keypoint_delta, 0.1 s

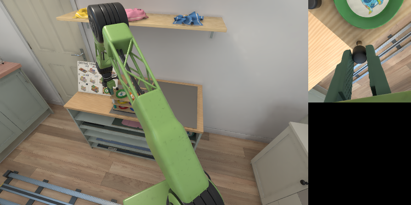R -340 730 858, 0 100 0, 74 0 -67, 21. Base. Camera 921, 0 69 72, 100 0 0

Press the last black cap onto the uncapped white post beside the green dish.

R501500500508499492491499507 B500500500
